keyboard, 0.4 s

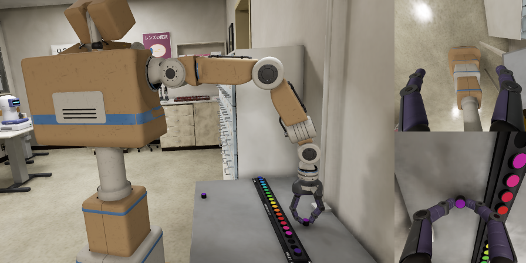R 328 499 792, 0 100 1, -100 0 2, 15, tips 0 -16 145, 0 16 146. L -278 193 1359, 0 100 0, 96 0 -29, 126, tips 0 75 146, 0 -74 147. Base. Camera 523, -1 22 97, 100 6 0

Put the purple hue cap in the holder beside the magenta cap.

R> a27 r33 s35 i3 x15
